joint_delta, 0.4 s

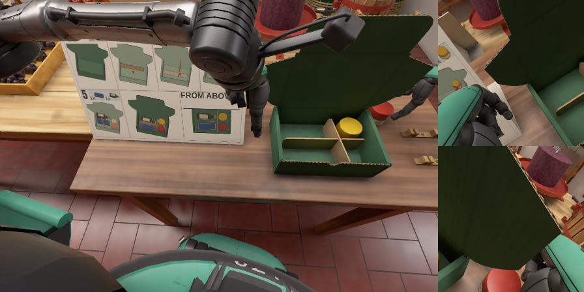R joints 76 59 -74 80 102 -53 -19, 586 -266 62, -13 17 -98, 82 57 -1, 40, tips 15 9 125, 15 84 126, 6 44 74, -10 40 66, -21 39 59. L joints 94 43 -82 136 63 -93 105, 377 35 163, -13 -22 -97, -97 -17 17, 36, tips 15 -12 124, 15 -81 125, 6 -43 74, -10 -40 66, -22 -39 59. Torso joints 227. Base. Head 17 51. Camera 132 23 462, 48 18 -86, 29 -95 -4

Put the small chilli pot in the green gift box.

R492496500493500508493502t500499500i500502500m500500500r500501499l500500500 L500499500500500500500501t500500500i500500500m500500500r500500499l500500499 B500500500
